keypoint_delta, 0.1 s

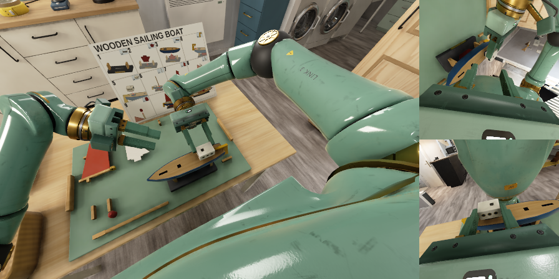R -21 359 208, 42 27 -87, -90 0 -43, 47. L -145 302 189, 87 50 3, 50 -87 2, 50. Base. Camera 489, 0 85 53, 100 0 0

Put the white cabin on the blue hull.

R500503500490501497508501505 L500500500
